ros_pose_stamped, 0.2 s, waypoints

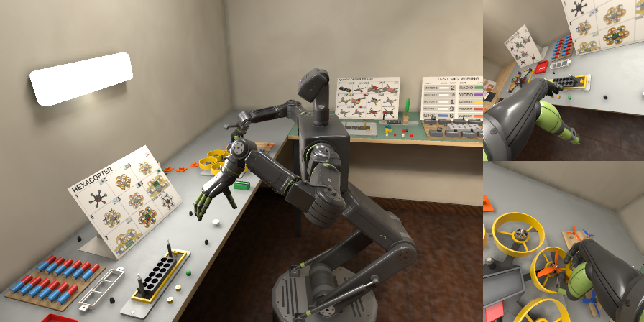R 422 -465 875, -1 3 -100, 51 -86 -4, 10, tips 18 29 106, 18 65 108, 6 44 74, -10 40 66, -22 39 60. L 402 398 1009, 0 -1 -100, -94 -35 1, 96, tips 15 12 123, 21 -106 124, 4 -106 125, -13 -107 122, -28 -104 102. Base. Camera 203 1358 1590, 10 -91 -39, -99 -8 -8
right_pose: {position: {x: 0.4222, y: -0.4648, z: 0.8753}, orientation: {x: -0.964, y: -0.266, z: 0.002, w: 0.018}}
right_gripper: {position: 0.0099}
right_thumb: {thumb_x: 0.0178, thumb_y: 0.0293, thumb_z: 0.1061}
right_index: {index_x: 0.0178, index_y: 0.0647, index_z: 0.1079}
right_middle: {middle_x: 0.0063, middle_y: 0.0437, middle_z: 0.0739}
right_ring: {ring_x: -0.0099, ring_y: 0.0402, ring_z: 0.0659}
right_little: {little_x: -0.0215, little_y: 0.0394, little_z: 0.0599}
left_pose: {position: {x: 0.4016, y: 0.3983, z: 1.0088}, orientation: {x: 0.821, y: -0.571, z: 0.000, w: 0.004}}
left_gripper: {position: 0.0960}
left_thumb: {thumb_x: 0.0150, thumb_y: 0.0120, thumb_z: 0.1231}
left_index: {index_x: 0.0211, index_y: -0.1057, index_z: 0.1242}
left_middle: {middle_x: 0.0040, middle_y: -0.1062, middle_z: 0.1253}
left_ring: {ring_x: -0.0126, ring_y: -0.1069, ring_z: 0.1215}
left_little: {little_x: -0.0282, little_y: -0.1044, little_z: 0.1022}
base: {forward: 0.0000, left: 0.0000, turn_left: 0.000}

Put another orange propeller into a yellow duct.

right_pose: {position: {x: 0.4219, y: -0.4655, z: 0.8798}, orientation: {x: -0.963, y: -0.270, z: 0.002, w: 0.018}}
right_gripper: {position: 0.0095}
right_thumb: {thumb_x: 0.0178, thumb_y: 0.0291, thumb_z: 0.1061}
right_index: {index_x: 0.0178, index_y: 0.0645, index_z: 0.1079}
right_middle: {middle_x: 0.0063, middle_y: 0.0437, middle_z: 0.0740}
right_ring: {ring_x: -0.0100, ring_y: 0.0405, ring_z: 0.0656}
right_little: {little_x: -0.0213, little_y: 0.0394, little_z: 0.0600}
left_pose: {position: {x: 0.4016, y: 0.3983, z: 1.0088}, orientation: {x: 0.821, y: -0.571, z: 0.000, w: 0.003}}
base: {forward: 0.0003, left: 0.0000, turn_left: 0.000}
